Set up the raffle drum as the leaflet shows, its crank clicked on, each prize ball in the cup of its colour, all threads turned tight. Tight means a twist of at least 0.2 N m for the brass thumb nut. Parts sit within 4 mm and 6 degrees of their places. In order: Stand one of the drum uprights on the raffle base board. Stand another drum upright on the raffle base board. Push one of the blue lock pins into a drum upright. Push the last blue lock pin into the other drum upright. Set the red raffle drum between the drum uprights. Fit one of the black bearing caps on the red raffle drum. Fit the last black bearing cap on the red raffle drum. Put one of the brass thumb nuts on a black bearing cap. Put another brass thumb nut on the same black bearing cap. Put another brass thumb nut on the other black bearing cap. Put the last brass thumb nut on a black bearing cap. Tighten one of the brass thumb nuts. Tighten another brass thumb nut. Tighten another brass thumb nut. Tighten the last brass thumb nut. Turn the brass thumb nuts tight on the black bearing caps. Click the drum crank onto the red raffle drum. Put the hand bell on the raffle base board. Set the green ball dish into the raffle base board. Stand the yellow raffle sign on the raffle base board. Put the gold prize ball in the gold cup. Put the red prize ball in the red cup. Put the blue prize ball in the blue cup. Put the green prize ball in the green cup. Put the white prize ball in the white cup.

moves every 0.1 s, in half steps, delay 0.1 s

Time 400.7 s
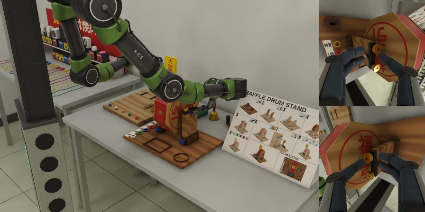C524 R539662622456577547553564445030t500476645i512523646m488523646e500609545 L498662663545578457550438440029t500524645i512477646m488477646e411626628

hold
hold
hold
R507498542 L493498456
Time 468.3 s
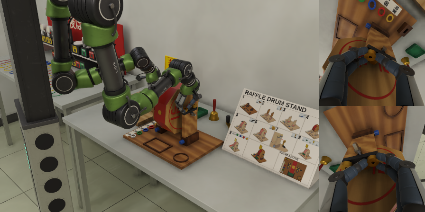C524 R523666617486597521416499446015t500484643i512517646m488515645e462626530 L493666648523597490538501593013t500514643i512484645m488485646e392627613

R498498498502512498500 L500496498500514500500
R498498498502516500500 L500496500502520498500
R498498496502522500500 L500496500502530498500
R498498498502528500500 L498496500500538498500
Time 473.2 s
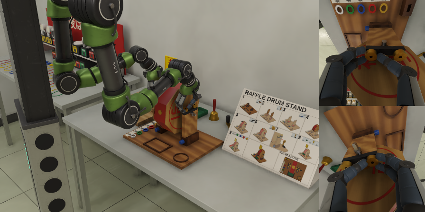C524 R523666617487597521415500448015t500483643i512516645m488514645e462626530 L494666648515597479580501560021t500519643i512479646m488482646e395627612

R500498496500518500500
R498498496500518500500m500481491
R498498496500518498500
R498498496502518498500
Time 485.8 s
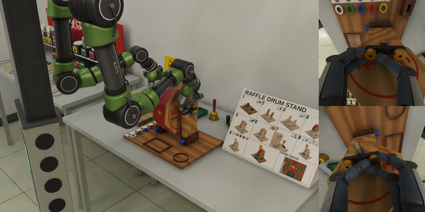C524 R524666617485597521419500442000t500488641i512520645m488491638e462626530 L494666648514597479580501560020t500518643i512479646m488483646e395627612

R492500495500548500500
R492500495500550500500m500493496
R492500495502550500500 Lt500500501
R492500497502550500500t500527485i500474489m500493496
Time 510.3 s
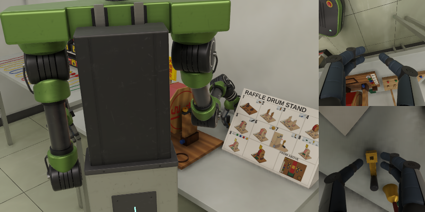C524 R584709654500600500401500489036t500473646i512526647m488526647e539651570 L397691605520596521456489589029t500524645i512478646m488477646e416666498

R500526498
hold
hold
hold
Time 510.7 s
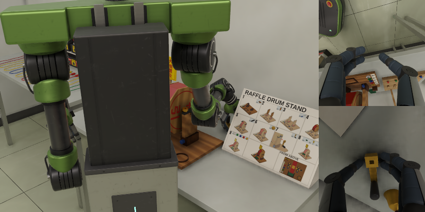C524 R585713654500600500401500489036t500473646i512526647m488526647e540651570 L397691605520596521456489589029t500524645i512478646m488477646e416666498

hold
Rt500505500i500495500m500494500 L520488503500500498500t500509500i500491500m500491500
R498500498500502500500 L545474509502500496500t500517500i500482500m500483500
Rt500505500i500495500m500494500 L573456515502498494500t500524500i500475500m500476500
Rt500505500i500495500m500494500 L593446518503498492500t500526500i500473500m500473500
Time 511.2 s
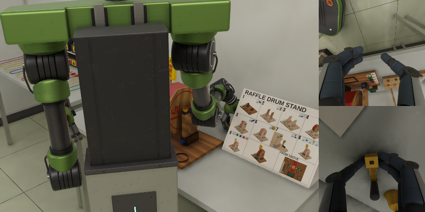C524 R584713654500600500401500489029t500476646i512523647m488522647e540651570 L400690606521595521456490589044t500531646i512471646m488470647e415667498

R500498498t500505500i500495500m500494500 L608438521503496490500t500527500i500472500m500472500
Rt500501500i500495500m500499500 L614434521503496488500t500524500i500476500m500476500
Rt500509497i500494498m500492497 L618432522505494486500
Rt500526488i500481492m500479491 L618434520505494484500m500493499
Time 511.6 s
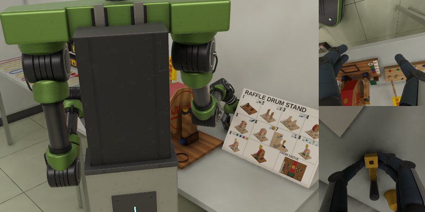C524 R584713654500600500401500490023t500479646i512519647m488519648e540651571 L417681609525594524454490588109t500564646i512437647m488437647e414667503

Rt500540475i500469484m500467483 L620434520505494484500
R500496498t500542470i500466481m500464480 L620436520505494484500
R498484498t500541472i500465481 L619436518505492484500
R498468498t500539474m500463480 L619438518505492482500
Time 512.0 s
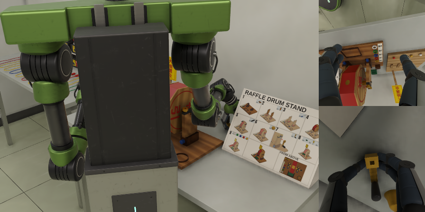C524 R585713654500600500401500490019t500482644i512518646m488518647e540651571 L437670614532591527450492586124t500571646i512430647m488430647e414667511

R498448498m500462479 L619440518507492482500
R496434500502502502500 L619442518507490482500
R481428513515516513500 L621442518507490484500
R464430526528534524500 L621442518507488484500
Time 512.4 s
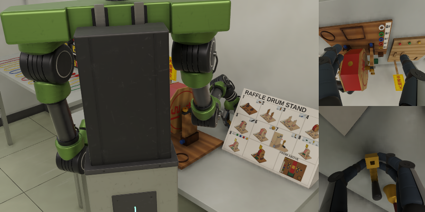C524 R584707654500600500400500490018t500483644i512518646m488518647e540651570 L457660618539586532445494583124t500571646i512430647m488430646e419666521

R448440535536550534500 L622444520507488484500
R442448538539558542500 L622446520507488484500
R442456536537562546500 L618450520507488484500
R444458534535562548500 L611454519507488484500
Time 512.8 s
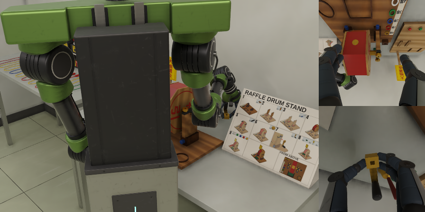C524 R577697660486597519402483512018t500483644i512518646m488518647e540651570 L477651622544581538439496579124t500571646i512430647m488430646e429662531

R450460527533564550500 L597462516505490486500
R453460521529564550500 L583470513505490488500
R459460515525564552500 L563478510503492492500
R462462508524564555500 L546484505502494494500
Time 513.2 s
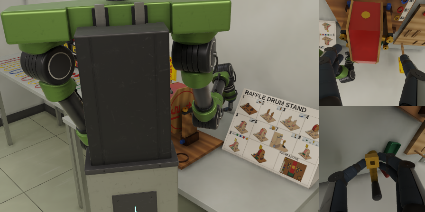C524 R568690666472585545421453539018t500483644i512518646m488518647e540652568 L495644625548576544433499575124t500571646i512430647m488430646e438658537

R468462502520564557500 L528490502
R472462496516564557500
R477460489512562559500 L502496498502500498500
R481460483510562559500t500538476i500464480
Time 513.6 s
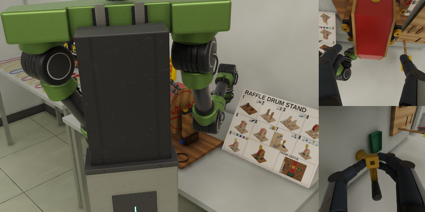C524 R562684668468569566458428555018t500483644i512518646m488518647e541655563 L501642626548575546431500573124t500571646i512430647m488430646e442656539

R486462475508560562500
R490462471504560564500 L498498498
R494460462502558566500
R495460458498554566500
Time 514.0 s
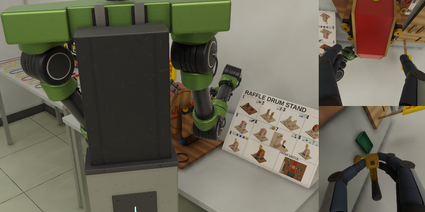C524 R560678665473555579506419558018t500483644i512518646m488518647e540658556 L501642626549574546431500573124t500571646i512430647m488430646e442657539

R497458452496552568500
R496458446495550571500
R496456440495548573500
R496454434493544575500
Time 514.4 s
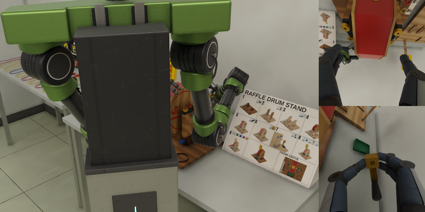C524 R560671658479547586553432550018t500483644i512518646m488518647e539661548 L501642627549574546431500573124t500571646i512430647m488430646e442657539

R493452430491540575500
R491450426489538577500
R489452421487534579500
R487454417485528581500
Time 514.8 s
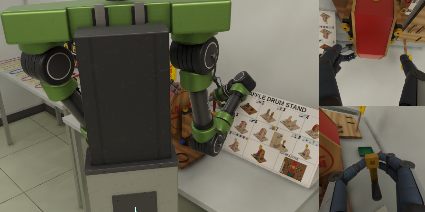C524 R560664647482543588587465536018t500483644i512518646m488518647e537664539 L501642626549574546431500573124t500571646i512430647m488430646e442657539

R482456413485524583500
R478460413483518583500
R472468414483514583500
R468478416481510583500
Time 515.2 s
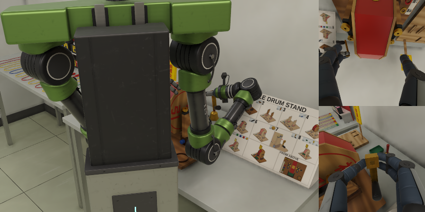C524 R557657633475542587597511522018t500483644i512518646m488518647e532666530 L501642626549574546431500573124t500571646i512430647m488430646e442657539

R465490418479506584500
R461500422480502586500i500464479m500462478
R457512431480498586500
R456524437480494586500
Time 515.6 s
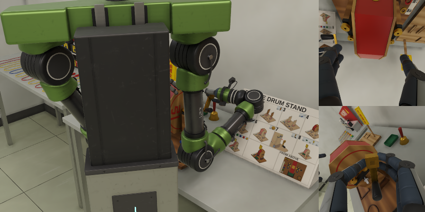C524 R552654620460537584581557513018t500483644i512518646m488518647e524667522 L501642626549574546431500573124t500571646i512430647m488430646e442656539

R454538445479492584500
R453548453479492584500
R451556461479492580500
R454560469481492575500
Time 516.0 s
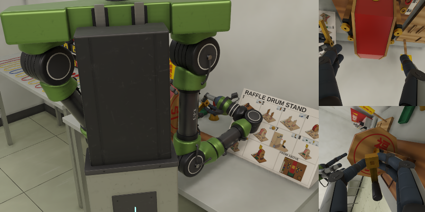C524 R544659610443523579544590506018t500483644i512518646m488518647e516666515 L501642626549574546431500573124t500571646i512430647m488430646e442656539

R458558477482492565500
R465554484484494557500
R471544490487496543500t500537477m500461477
R478534493490496533500
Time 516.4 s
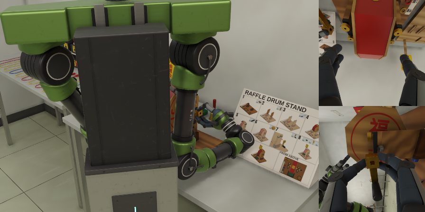C524 R537669606433506574506600496018t500483644i512518646m488518647e510665510 L501642626549574546431500573124t500571646i512430647m488430646e442656539

R486520495493498518500
hold
R498502498
hold
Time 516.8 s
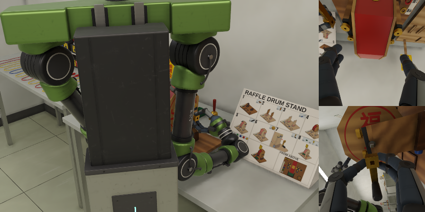C524 R535673605432500573491599492018t500483644i512518646m488518647e509665508 L501642627549574546431500573124t500571646i512430647m488430646e442656539

R500498498500500500500
R498498498
R498498498
hold
L496498496
L494498496
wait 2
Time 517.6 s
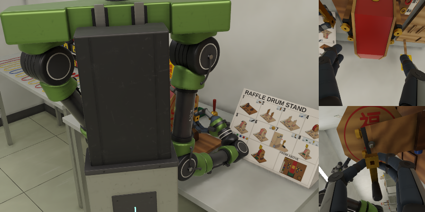C524 R535674605432500573491599491018t500483644i512518646m488518647e509665509 L501642626549574546431500573124t500571646i512430647m488430646e442657539

hold
R500498500 L508512505t500497500i500504500m500505500
R502498504498500500500 L519528515t500496500i500505500
R505500508 L532544524t500496500m500505500
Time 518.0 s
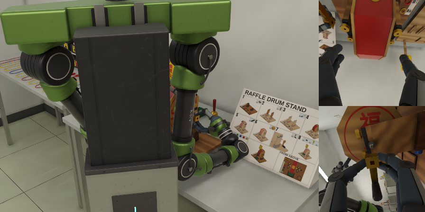C524 R535673606432500573491599491018t500483644i512518646m488518647e509665509 L502643627549574546431500573120t500570646i512432647m488433647e442657539

R507500510496500500500t500537478i500463478 L536554530t500496500i500504500m500505500
R509500511496498498500 L536554530t500496500i500504500m500505500
R509500511494498498500 L532550526t500496500i500504500m500505500
R509500511 L525538520t500496500i500504500m500505500
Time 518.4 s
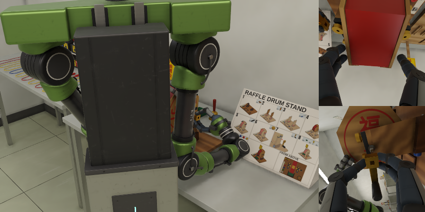C524 R536674608431502573491599489018t500482644i512518646m488518647e511666510 L508652632549574546431500573108t500564646i512438647m488439647e443656539

R507500510494500498500 L519528515t500497500i500504500m500505500
R507500508 L511516507t500497500i500504500m500505500
R505500508496500498500 Lt500497499i500504500m500505500
R504500506 Lt500497499i500504500m500505500
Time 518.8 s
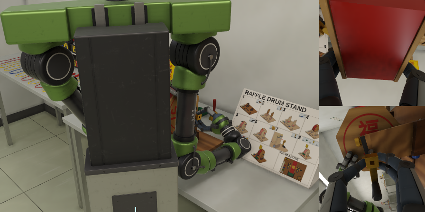C524 R538674610431505572492599486018t500482644i512518646m488518647e512666511 L511657635549574546431500573099t500560646i512442647m488445646e444655540

R502500506498498500500 L500498498t500496500i500504500m500505500
R502500504498500500500 Lt500495500i500504500m500505500
R502498504498500500500 Lt500495500i500505500m500505500
Lt500495500i500505500m500501500
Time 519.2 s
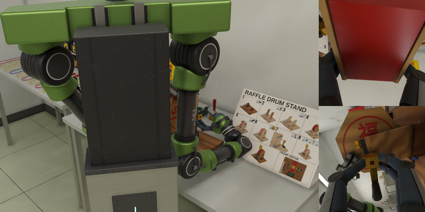C524 R538675611431506572492599485018t500482644i512518646m488518647e514666512 L511657635549574546431500573089t500555646i512447647m488450646e444655540

Lt500495500i500505500
Lt500495500i500505500
Lt500499500i500501500m500501500
Lt500481499i500515500m500516500
Lt500462493i500530497m500531497
R496498500 Lt500449484i500542492m500542492
R494498502
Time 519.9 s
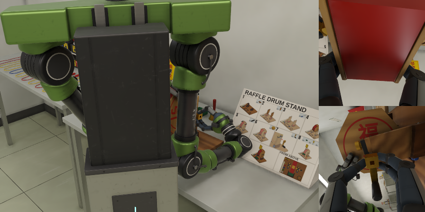C524 R539674611431506572492598484018t500482644i512518646m488518647e514666512 L511657635549574546431500573080t500549645i512451647m488452647e444655540

R490498507 L498498496500500500500t500449483i500544490m500544490
R488498507
R489498509
R489498509
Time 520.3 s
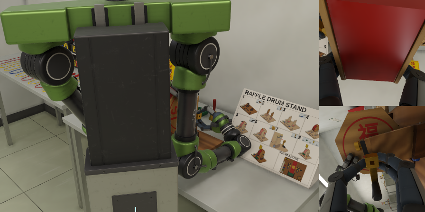C524 R538675612431506572492598484018t500482644i512518646m488518647e514666512 L511657635549574546432500573079t500547645i512451647m488452646e444655540

R487498509t500537479m500461476
R498498496 L498498498
hold
L500498496
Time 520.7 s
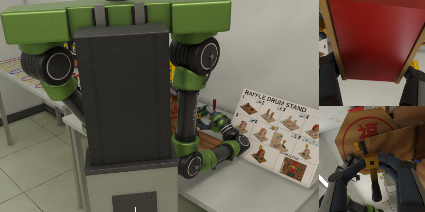C524 R537674613431506572492598484018t500482644i512517646m488518646e514666512 L511657635549574546431500573079t500548645i512452647m488453646e444655540

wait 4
R496498500
hold
R494498502
hold
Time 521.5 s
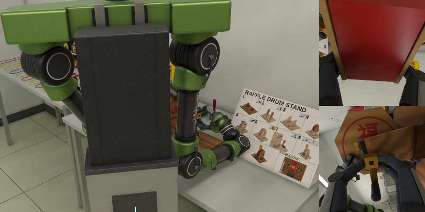C524 R537675613431506572492598484018t500481645i512517646m488517646e514666512 L511657635549574546432500573079t500548645i512452647m488452646e444655540

hold
hold
Rt500539478i500465479m500463478
R498498498
R498500496
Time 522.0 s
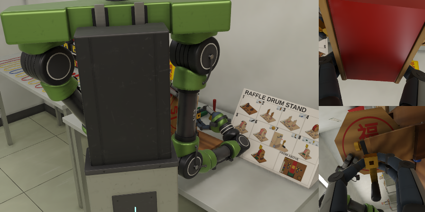C524 R537675613431506572492598485018t500481645i512517646m488517646e514666512 L511657635549574546432500573079t500548645i512452647m488453646e444655540

hold
R498496496
hold
R498496500
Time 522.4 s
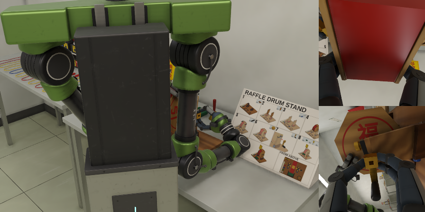C524 R537675613431506572492598484018t500481645i512516645m488517646e514666512 L511657635549574546432500573079t500548645i512452647m488452646e444655540

R496498500
R494498500
R494496500
R496496502
R496498502
R496498500
R500498498
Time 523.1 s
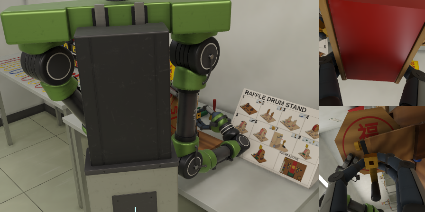C524 R537674613431506572492598484018t500481645i512516645m488517646e514666512 L511657635549574546432500573079t500548645i512452647m488453646e444655540

R500498500
R502498500
R500500498
R498502498
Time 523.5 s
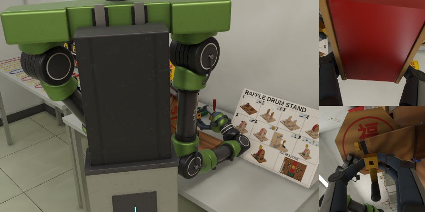C524 R537674613431506572492598484018t500481645i512516645m488517646e514666512 L511657635549574546432500573079t500548645i512452647m488452646e444655540

R496502500
R496500502
R496498502
R494498500
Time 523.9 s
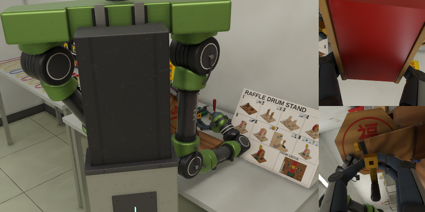C524 R537675613431506572492599485018t500481645i512516645m488517646e514666512 L511657635549574546432500573079t500548645i512452647m488452646e444655540

hold
R496500498
R496500496
Rt500539476
R496500494
R495498492
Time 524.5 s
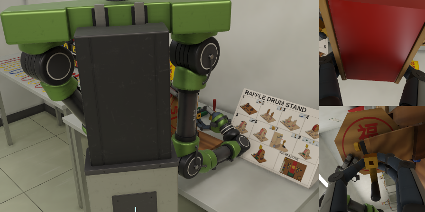C524 R537675613431506572492598485018t500481645i512516645m488517646e514666512 L511657635549574546432500573079t500548645i512452647m488452646e444655540

R494498494
R494496498
R494496502
hold
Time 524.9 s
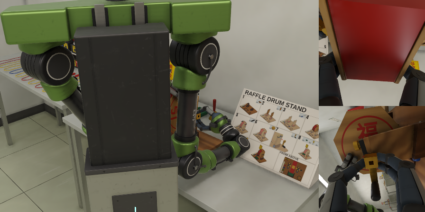C524 R537675612431506572492598484018t500481645i512516645m488517646e514666512 L511657635549574546432500573079t500548645i512452647m488452646e444655540

R496498502
R494498502
R494498502
R494498502
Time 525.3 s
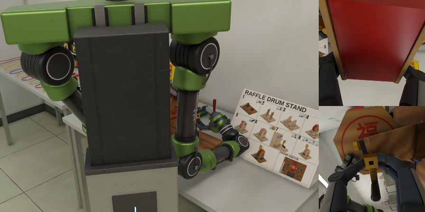C524 R536675613431506572492598484018t500481645i512516645m488517646e514666512 L511657635549574546432500573079t500548645i512452647m488452646e444655540

R494498502
R492498505
R492498505
R492498505
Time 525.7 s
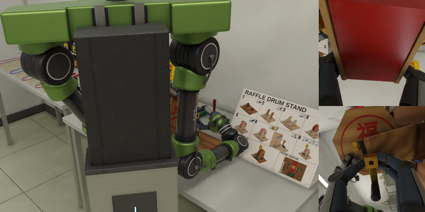C524 R535675614431506572492598484018t500481645i512516645m488517646e514666511 L511657635549574546432500573079t500548645i512452647m488452646e444655540

R492498505
R492498505
R492498505
R492498505500498500500
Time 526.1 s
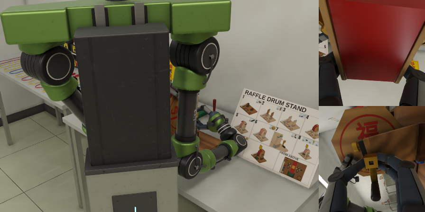C524 R534675615431506572492598484018t500481645i512516645m488517646e514666511 L511657635549574546432500573079t500548645i512452647m488452646e444655540

R492498505
R492498505
R492498505500500500500
R492498505
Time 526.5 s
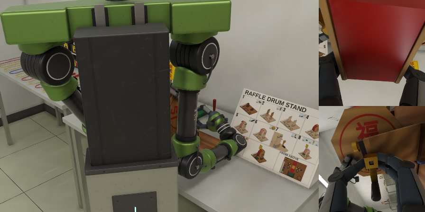C524 R534675616430506571492598485018t500481645i512516645m488517646e515666512 L510657636549574546431500573079t500548645i512452647m488453646e444655540

R492498505502500502500
hold
R492498503502500502500
hold
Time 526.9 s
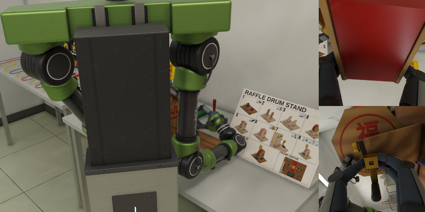C524 R534675616430505572491599485018t500481644i512517645m488517646e515666512 L510657636549574546431500573079t500548645i512453647m488453646e444655540

R498498498 L498498498
hold
hold
hold
hold
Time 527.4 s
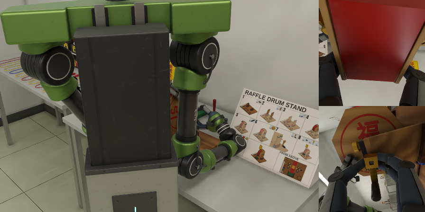C524 R534675616430504572491599486018t500481645i512517645m488517646e515666512 L510657636549574546431500573079t500548645i512452647m488452646e444655540

R494498502 L500498496
R490498507 L501498492
R489498509 L503498490
R487498511 L505498490
L505498490i500541490m500542490
R487498509t500541472i500467483m500465482
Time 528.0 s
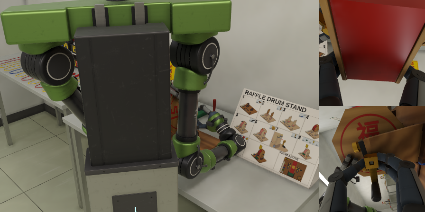C524 R534675616430504572491599486018t500481644i512517645m488517646e515666512 L510657635549574546431500573079t500549644i512453647m488454646e444655540

Li500539491m500540491
hold
hold
R487500511 L507498489
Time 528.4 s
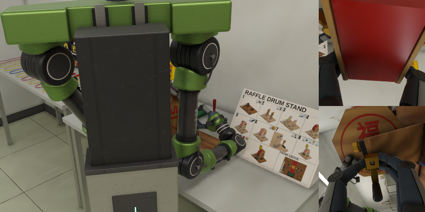C524 R533674616430504572491599486018t500483643i512518646m488518646e515666512 L511657635549574546431500573079t500550644i512454646m488454646e444655540

R485500511 L509498487
hold
hold
Rt500537476i500465482m500464481
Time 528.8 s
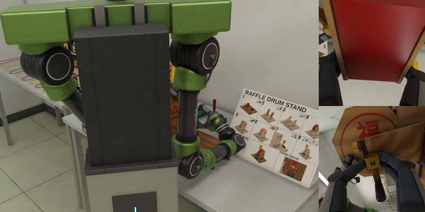C524 R533674616430504572491599486017t500484642i512519646m488518646e515666511 L511657635548574546431500572079t500551644i512455646m488455646e444655540

hold
L507498489
hold
R487502513
L509498487
R485502513
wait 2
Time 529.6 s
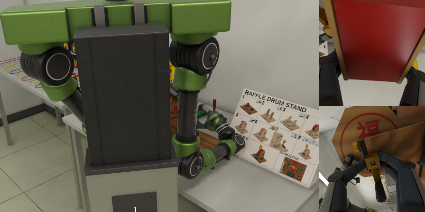C524 R533674616430504572491599486017t500484642i512519646m488518646e515666512 L511657635548574547431500572079t500551644i512456646m488456646e444655540

R491504509 L506498494
R496504502 L500498498
R500504498 L496498502
R504502494 L492498505i500539491m500539491
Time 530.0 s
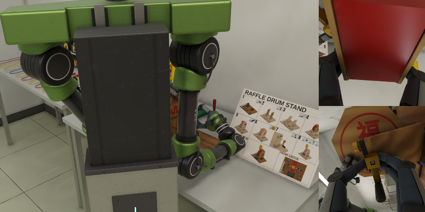C524 R533674616430504572491599486017t500484642i512518646m488518646e515666512 L511657635549574546431500572079t500551644i512456646m488456646e444655540

R505502492 L492498505
R505502492 L492498505
Lt500449485i500543490m500543490
R504502494
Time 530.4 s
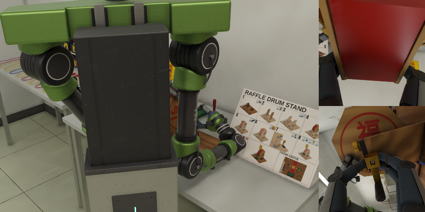C524 R533674616430504571491599486017t500484642i512518646m488518647e515666512 L511657635549574545432501573079t500548644i512452647m488452646e444655540

Lt500451485i500545489m500546489
hold
hold
L498498498500500500500
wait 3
L500498498
